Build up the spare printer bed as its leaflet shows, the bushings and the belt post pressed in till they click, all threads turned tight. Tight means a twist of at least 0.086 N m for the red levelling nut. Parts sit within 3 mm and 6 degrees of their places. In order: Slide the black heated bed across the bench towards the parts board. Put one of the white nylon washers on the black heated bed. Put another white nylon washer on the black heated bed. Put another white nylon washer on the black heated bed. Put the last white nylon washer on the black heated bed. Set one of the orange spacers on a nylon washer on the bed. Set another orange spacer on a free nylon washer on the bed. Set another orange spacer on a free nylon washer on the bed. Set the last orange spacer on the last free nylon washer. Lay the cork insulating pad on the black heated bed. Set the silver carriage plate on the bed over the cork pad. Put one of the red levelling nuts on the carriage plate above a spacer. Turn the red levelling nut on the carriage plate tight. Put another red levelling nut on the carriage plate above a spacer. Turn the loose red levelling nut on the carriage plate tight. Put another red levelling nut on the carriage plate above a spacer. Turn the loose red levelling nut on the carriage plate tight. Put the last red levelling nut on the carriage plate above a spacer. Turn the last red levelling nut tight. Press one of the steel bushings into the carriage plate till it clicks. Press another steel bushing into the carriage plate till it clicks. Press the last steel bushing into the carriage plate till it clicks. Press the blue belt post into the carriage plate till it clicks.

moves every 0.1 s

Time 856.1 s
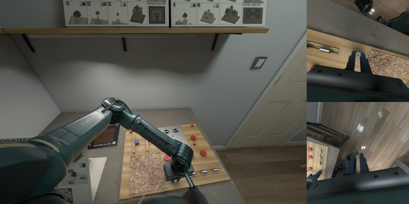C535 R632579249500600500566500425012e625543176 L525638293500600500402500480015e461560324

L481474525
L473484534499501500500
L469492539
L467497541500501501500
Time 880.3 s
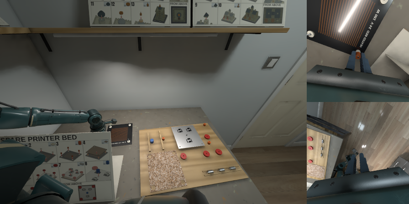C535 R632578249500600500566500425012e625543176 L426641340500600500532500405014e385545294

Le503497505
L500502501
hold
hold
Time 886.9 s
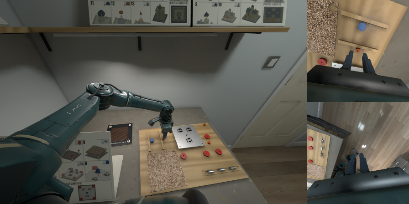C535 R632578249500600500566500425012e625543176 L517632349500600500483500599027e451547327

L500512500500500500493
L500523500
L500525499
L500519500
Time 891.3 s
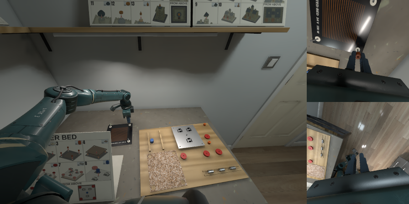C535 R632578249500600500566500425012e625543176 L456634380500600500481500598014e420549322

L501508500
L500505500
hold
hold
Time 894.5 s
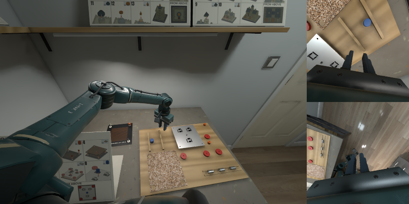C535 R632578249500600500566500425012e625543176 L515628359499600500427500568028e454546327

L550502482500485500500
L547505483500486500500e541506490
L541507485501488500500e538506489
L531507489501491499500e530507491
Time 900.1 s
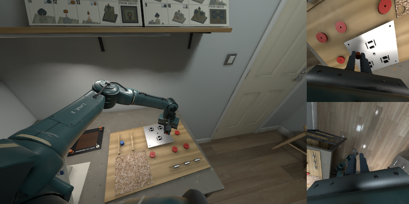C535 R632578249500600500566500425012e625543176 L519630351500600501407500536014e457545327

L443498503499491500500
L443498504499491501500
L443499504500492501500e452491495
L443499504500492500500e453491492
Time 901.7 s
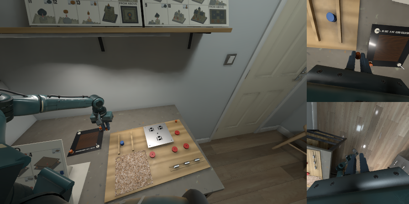C535 R632578249500600500566500425012e625544176 L423629357500600500401500487014e389541300

L443502504500492501500e485500484
L443502504500491500500e489499486
L444503504500491500500
L444504504500492500500
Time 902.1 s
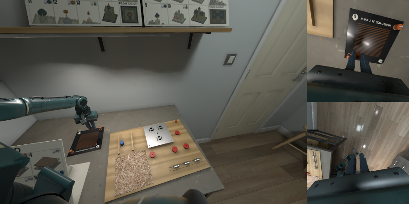C535 R632578249500600500566500425012e625544176 L398630359500600500403500474014e384541294

L444505504500492501500
L447506503500492501500
L452506503500493501500
L463504503501495500500
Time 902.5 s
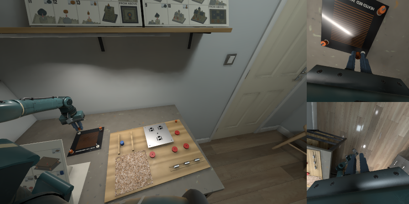C535 R632578249500600500566500425012e625544176 L377632360500600500407500464014e384543293

L476502502501496500500
L488501501
hold
hold
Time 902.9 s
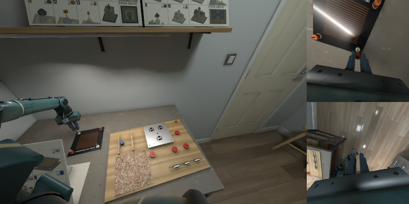C535 R632578249500600500566500425012e625544176 L372633360500600500408500461014e385544294

hold
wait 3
L500505501
L499509502
L499510502
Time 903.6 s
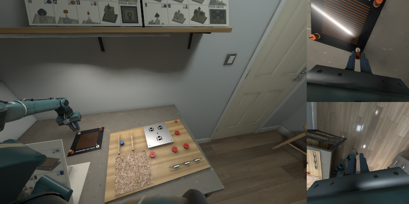C535 R632578249500600500566500425012e625544176 L372635361500600500408500461014e386545295

L500508501
hold
hold
hold
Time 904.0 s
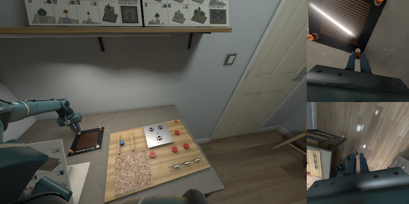C535 R632578249500600500566500425012e625544176 L372637361500600500408500461014e387546296

L500507500
L500513500
L500515500
L500513500e506504507
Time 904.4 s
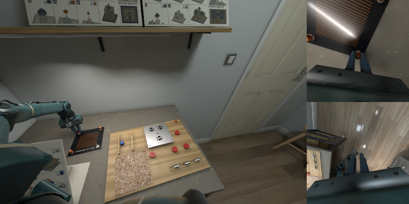C535 R632578249500600500566500425012e625544176 L372642361500600500408500461014e388548298

L499508500500500501500
hold
hold
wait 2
L500500500500500500513
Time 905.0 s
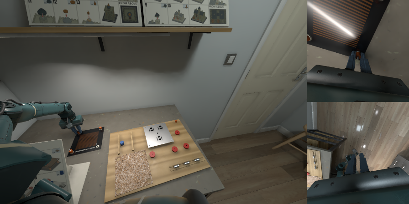C535 R632578249500600500566500425012e625544176 L372643361499600500408500461014e389548299

hold
hold
hold
hold
hold
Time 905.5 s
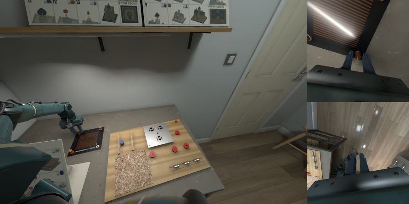C535 R632578249500600500566500425012e625544176 L372643361499600500408500461027e389548299

L500487500
L502474501500501500500
L512469504500504500500
L525473509499508500500
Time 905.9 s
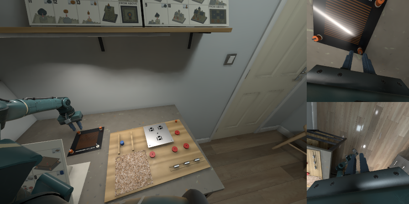C535 R632578249500600500566500425012e626544177 L376633362499600500406500465027e386544296

L537482514499513499500
L544491517500516500500
L548496518500517500500
L549497518500518500500
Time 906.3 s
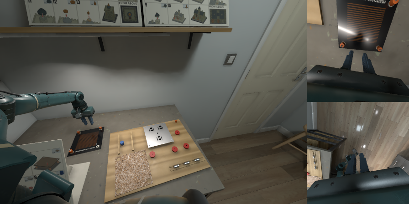C535 R632578249500600500566500425012e625544177 L394629369500600500401500488027e389542300

L548498518499518500500
L548498519500517500500
L548500519500517499500
L548501518500517499500
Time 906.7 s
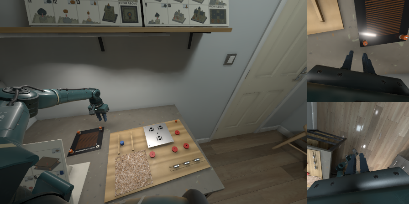C535 R632578249500600500566500425012e625544176 L415628377500600500401500514027e398543309

L544504516500516500500
L539507514500514500500
L529508511500511500500
L518507507500507500500
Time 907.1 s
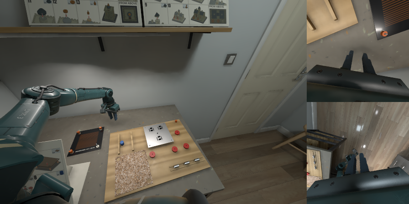C535 R632578249500600500566500425012e625544176 L429631383499600499405500532027e409546316

L508503504
L503501501
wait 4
L499500500
hold
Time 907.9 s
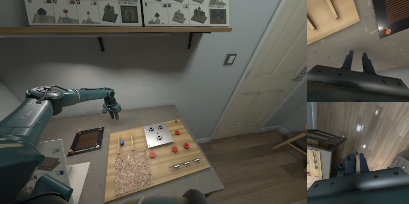C535 R632578249500600500566500425012e625544176 L430631383500600500406500533027e411547317

L499500500
hold
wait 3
B501496498
B503491494
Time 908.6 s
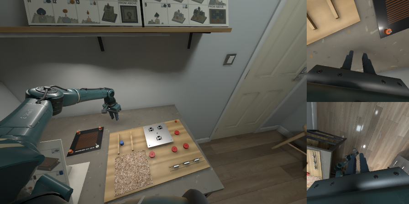C535 R632578249501600500566499425012e626544177 L431632383500600500406500533027e411547317

B505486491
B507481489
B509477487
B510473484
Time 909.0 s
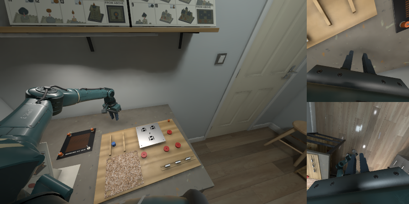C535 R632578249500600500566500425012e624544177 L430631383500600500406500533027e409547317

B510470482
B511467480
B512465479
B513463478
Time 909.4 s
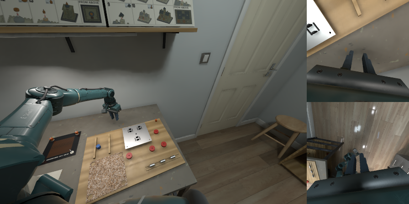C535 R632578249500600500566500425012e624544177 L430631383500600500406500533027e408547316

B513462477
B514461477
B513462477
B513463478
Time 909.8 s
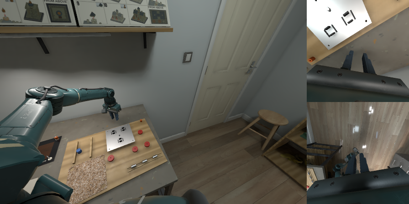C535 R632578249500600500566500425012e624544177 L430631383500600500406500533027e408547316

B512464479
B512467480
B511469481
B510472483
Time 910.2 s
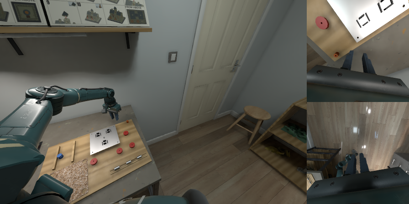C535 R632578249500600500566500425012e624544177 L430631383500600500406500533027e408547317

B509475485
B507479488
B506484490
B504489493
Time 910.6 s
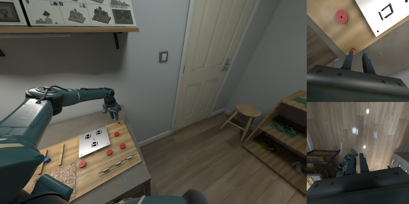C535 R632578249500600500566500425012e625544177 L430631383499600500406500533027e410547317

B502494496
hold
hold
hold
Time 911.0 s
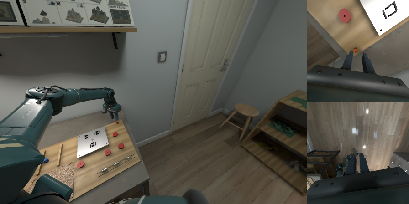C535 R632578249500600500566500425012e626544176 L430631383500600500406500533027e411547317

hold
hold
hold
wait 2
L503508501
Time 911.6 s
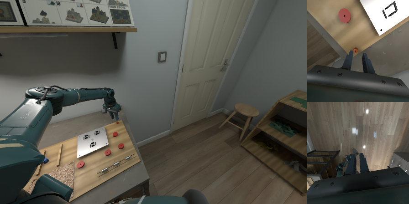C535 R632578249500600500566500425012e625544176 L430631383500600500406500533027e411547317

L507516501
L507521501
L504520501
L501516500
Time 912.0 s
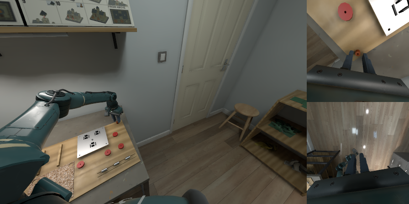C535 R632578249500600500566500425012e625544176 L432639384500600499406500533027e415551319

L501512500
L500506500
hold
L500500500
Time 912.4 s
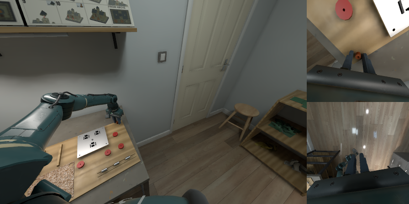C535 R632578249500600500566500425012e625544176 L433642384500600500406500533027e416553319

hold
hold
hold
L500500500500500500481
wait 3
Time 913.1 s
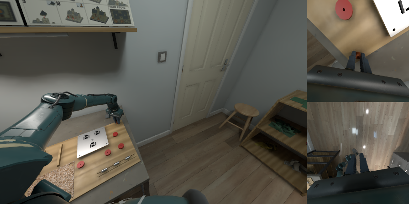C535 R632578249500600500566500425012e625544176 L433642384500600500406500533014e416554319

hold
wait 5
L500486500
L497472498
L484469491500503500500
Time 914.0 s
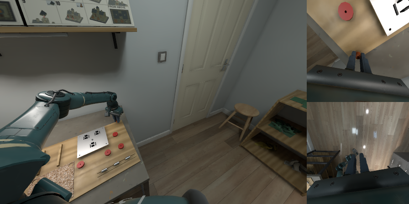C535 R632578249500600500566500425012e625544176 L433638383500600500406500533014e413550318

L470477481500506500500e465479481
L460486475500508499500
L456493471499509499500
L455497470499509500500
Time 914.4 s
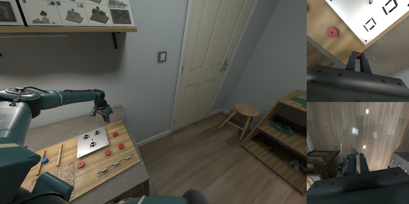C535 R632578249500600500566500425012e626544176 L417630374500600500410500543014e397544308

L454497470500509500500
L455498470500509500500
L455499469499509500500
L456499469499509500500
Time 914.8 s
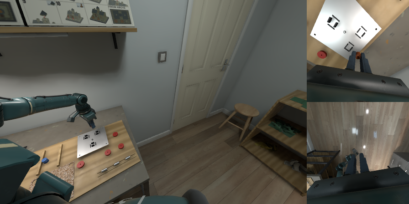C535 R632578249500600500566500425012e626544176 L400629362500600500415500553014e384543293

L455499469500509500500
L455499468500509500500
L456499468500509500500
L456500468500509500500
